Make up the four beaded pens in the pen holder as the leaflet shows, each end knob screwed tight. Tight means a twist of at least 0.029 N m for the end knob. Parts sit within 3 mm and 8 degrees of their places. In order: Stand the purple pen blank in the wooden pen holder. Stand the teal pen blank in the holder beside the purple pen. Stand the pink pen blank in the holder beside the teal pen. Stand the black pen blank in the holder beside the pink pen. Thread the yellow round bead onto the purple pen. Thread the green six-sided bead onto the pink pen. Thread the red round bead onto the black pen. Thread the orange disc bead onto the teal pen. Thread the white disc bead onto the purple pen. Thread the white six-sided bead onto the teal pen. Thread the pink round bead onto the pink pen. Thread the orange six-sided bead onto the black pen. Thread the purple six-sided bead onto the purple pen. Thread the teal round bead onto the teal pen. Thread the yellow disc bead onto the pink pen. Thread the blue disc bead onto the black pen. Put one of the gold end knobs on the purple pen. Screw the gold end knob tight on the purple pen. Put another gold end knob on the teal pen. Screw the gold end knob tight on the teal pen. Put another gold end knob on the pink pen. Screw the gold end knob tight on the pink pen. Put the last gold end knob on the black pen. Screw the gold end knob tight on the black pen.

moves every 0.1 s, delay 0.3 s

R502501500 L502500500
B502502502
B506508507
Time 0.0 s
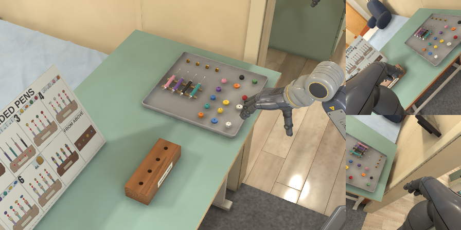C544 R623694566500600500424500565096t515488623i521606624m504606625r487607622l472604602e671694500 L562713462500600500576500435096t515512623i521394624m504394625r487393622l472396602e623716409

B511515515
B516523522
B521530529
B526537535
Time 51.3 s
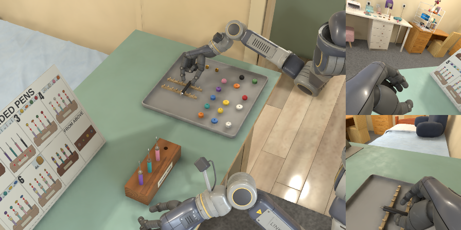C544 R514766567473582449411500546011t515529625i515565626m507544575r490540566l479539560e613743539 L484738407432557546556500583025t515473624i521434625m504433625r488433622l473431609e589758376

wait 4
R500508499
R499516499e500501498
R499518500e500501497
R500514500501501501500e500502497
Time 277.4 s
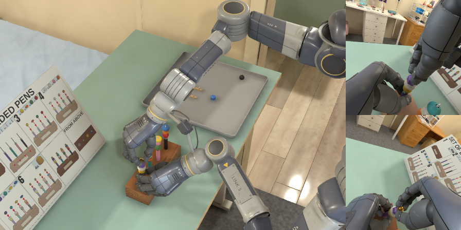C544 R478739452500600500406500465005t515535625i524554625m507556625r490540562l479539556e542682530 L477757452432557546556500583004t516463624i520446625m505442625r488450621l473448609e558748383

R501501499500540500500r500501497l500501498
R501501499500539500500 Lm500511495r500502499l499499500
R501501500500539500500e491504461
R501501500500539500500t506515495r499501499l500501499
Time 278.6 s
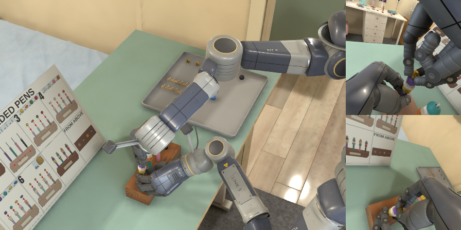C544 R478740452500600500473500596003t513537624i523553625m506556626r490542556l478542551e533683488 L477757452432557546556500583003t515463624i521447625m505442626r487450620l473449609e558749383

R501500500500479500500t506511497m500493497
R501500500500458500500t502504499i500499499m500498499e500492543
R501501502500450500500t499499500i500501500m500501500e503490551 Lt502484494i500504499r500500501l501500500
R501501502499449500500t499498500i500502500m500503501
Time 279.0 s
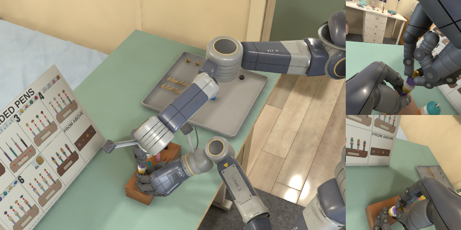C544 R478740452500600500475500597003t513537624i524553625m505556625r490542556l478542551e533683487 L477757452432557546556500583003t515462624i521447625m505442626r487450620l473449609e558749383

R501500501499449500500t499497500i500503500m500505501e510492550
R502500500500452501500t499497500i500504500m500506501 Li499505498l499499500
R502500500500470501500t500494500i500509500m500506500r500500503l500499501 Lr501500500
R501500500499489500500t501497500i500509500m501505500r500499504l500498505
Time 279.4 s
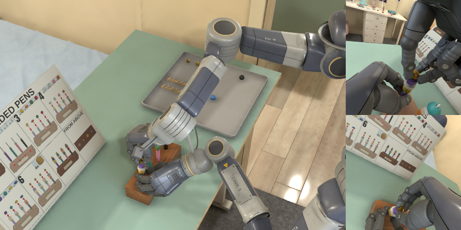C544 R478740452501600500419501559006t514534625i524555625m505555625r490542556l478542551e534680507 L477757452432557546556500583003t516462624i521446625m505442625r488452620l474448609e558749383

Rr500498507l500499504
R501500499i500501500r499499504l500499503 Li500505498r499499501l500501500
Rt501501500r499500504l501498503
Rm500500499r500500502l501499503
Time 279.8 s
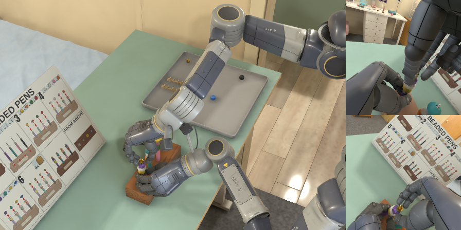C544 R478740452501600500401501517019t513529625i524563625m505563626r490542558l478541553e537679519 L477757452432557545556500583003t516462624i521446625m505442625r488452620l473448609e558749383

R501500500500500501500r500500502
R501500499r500500502l500500502
Rt500506500i500495500m500495500r500499502l500500502
Rm500496500
